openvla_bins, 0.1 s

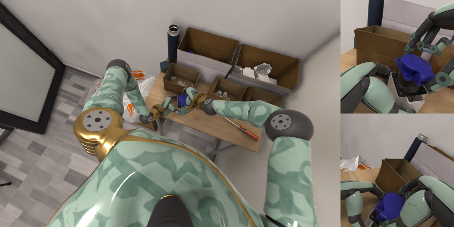R 62 -61 640, -31 30 90, -6 -95 29, 36, tips 13 6 104, 13 71 105, 6 37 55. L 51 -39 697, 84 20 50, 4 90 -43, 60, tips 13 -3 104, 18 -75 105, 3 -77 105. Camera 666, 0 -36 -93

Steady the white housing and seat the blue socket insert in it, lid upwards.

128 129 131 128 128 128 66 128 128 128 128 128 128 128 128 128 128 128 128 128 128 128 143 128 128 128 128 128 128 128 128 128
